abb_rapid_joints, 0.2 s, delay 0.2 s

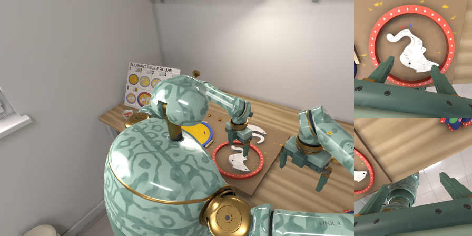R joints 131 56 -96 125 -108 116 -150, 416 -228 996, 0 0 -100, 0 -100 0, 110. L joints 110 24 -93 112 128 -105 118, 446 52 894, 0 -1 -100, -6 -100 0, 79. Torso joints 207. Base. Camera -104 -430 1597, 40 71 -58, 81 -57 -13
T_ROB_R: MoveAbsJ [131.0,56.3,-96.1,124.9,-107.6,116.4,-150.2], vmax, fine, tool0;
T_ROB_R: g_MoveTo 110.0;
T_ROB_L: MoveAbsJ [110.4,23.6,-93.2,111.8,127.8,-105.2,117.7], vmax, fine, tool0;
T_ROB_L: g_MoveTo 79.0;
Set_torso [207.2];
Set_base [0.0,0.0,0.0];

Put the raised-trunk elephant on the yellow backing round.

T_ROB_L: MoveAbsJ [104.4,22.7,-95.1,108.3,120.5,-102.4,115.5], vmax, fine, tool0;
T_ROB_L: g_MoveTo 76.0;
Set_base [0.3,-0.1,0.0];
